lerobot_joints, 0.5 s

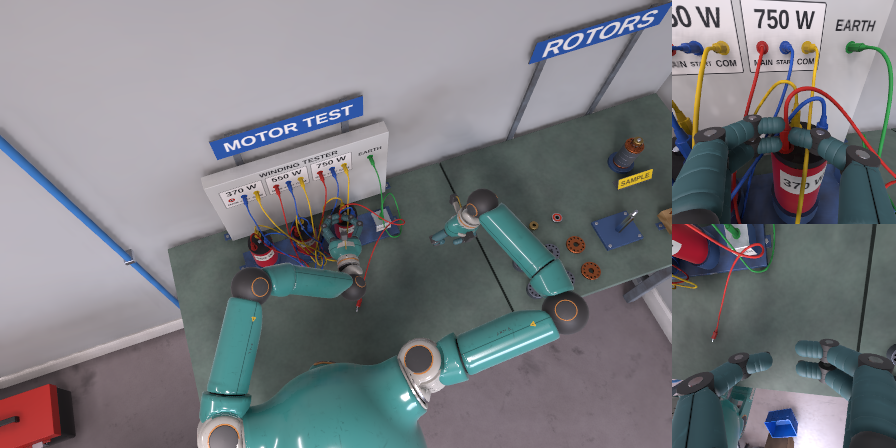R joints 103 121 -75 112 119 -80 106, 392 -439 192, 9 20 -98, 0 -98 -20, 22, tips 0 -20 130, 12 19 131, -12 19 130. L joints 134 6 -112 90 -153 87 36, 574 -185 169, 98 -15 -15, -16 -99 -6, 3, tips 0 12 130, 12 -7 130, -12 -9 132. Torso joints 395. Base. Camera -91 -37 1548, 42 -9 -90, -31 -95 -5
{"right_j1.pos": 103.1, "right_j2.pos": 120.7, "right_j3.pos": -75.1, "right_j4.pos": 111.8, "right_j5.pos": 118.9, "right_j6.pos": -80.5, "right_j7.pos": 105.6, "right_grip.pos": 17, "right_thumb_x.pos": 0.0, "right_thumb_y.pos": -20.1, "right_thumb_z.pos": 129.5, "right_index_x.pos": 11.5, "right_index_y.pos": 19.0, "right_index_z.pos": 130.7, "right_middle_x.pos": -11.5, "right_middle_y.pos": 19.1, "right_middle_z.pos": 130.2, "left_j1.pos": 134.4, "left_j2.pos": 6.0, "left_j3.pos": -111.8, "left_j4.pos": 89.6, "left_j5.pos": -153.0, "left_j6.pos": 86.5, "left_j7.pos": 36.2, "left_grip.pos": 3, "left_thumb_x.pos": 0.0, "left_thumb_y.pos": 12.4, "left_thumb_z.pos": 130.5, "left_index_x.pos": 11.5, "left_index_y.pos": -7.1, "left_index_z.pos": 130.5, "left_middle_x.pos": -11.5, "left_middle_y.pos": -8.8, "left_middle_z.pos": 131.7, "t1.pos": 394.6, "forward.pos": 0.0, "left.pos": 0.0, "turn_left.pos": 0.0}

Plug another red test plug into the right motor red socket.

{"right_j1.pos": 103.2, "right_j2.pos": 120.8, "right_j3.pos": -75.0, "right_j4.pos": 111.8, "right_j5.pos": 118.9, "right_j6.pos": -80.6, "right_j7.pos": 105.6, "right_grip.pos": 18, "right_thumb_x.pos": 0.0, "right_thumb_y.pos": -20.6, "right_thumb_z.pos": 129.4, "right_index_x.pos": 11.5, "right_index_y.pos": 19.7, "right_index_z.pos": 130.4, "right_middle_x.pos": -11.5, "right_middle_y.pos": 19.2, "right_middle_z.pos": 130.1, "left_j1.pos": 135.0, "left_j2.pos": 6.5, "left_j3.pos": -111.4, "left_j4.pos": 90.3, "left_j5.pos": -152.1, "left_j6.pos": 86.1, "left_j7.pos": 35.5, "left_grip.pos": 0, "left_thumb_x.pos": 0.0, "left_thumb_y.pos": -10.5, "left_thumb_z.pos": 112.0, "left_index_x.pos": 11.5, "left_index_y.pos": 10.2, "left_index_z.pos": 118.5, "left_middle_x.pos": -11.5, "left_middle_y.pos": 12.1, "left_middle_z.pos": 117.6, "t1.pos": 394.2, "forward.pos": 0.0, "left.pos": 0.0, "turn_left.pos": 0.0}
